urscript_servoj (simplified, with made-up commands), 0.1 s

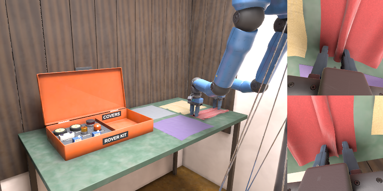R joints 14 10 84 0 -93 -104, 496 -315 15, 3 0 -100, 100 0 3, 31. L joints -32 22 68 -1 -89 -58, 501 -41 16, 3 0 -100, -100 0 -3, 30. Torso joints 735. Base. Camera -348 1118 492, 75 -62 -24, -63 -77 1
right: servoj([0.2368, 0.1809, 1.4724, 0.0048, -1.6254, -1.8080])
right: rq_move(172)
left: servoj([-0.5532, 0.3856, 1.1845, -0.0155, -1.5476, -1.0180])
left: rq_move(173)
set_torso([0.735])
set_base([0.000, 0.000, 0.0000])

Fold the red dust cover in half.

right: servoj([0.2339, 0.1972, 1.4519, 0.0052, -1.6207, -1.8050])
right: rq_move(173)
left: servoj([-0.5470, 0.4015, 1.1618, -0.0156, -1.5407, -1.0239])
set_base([0.000, 0.000, 0.0001])
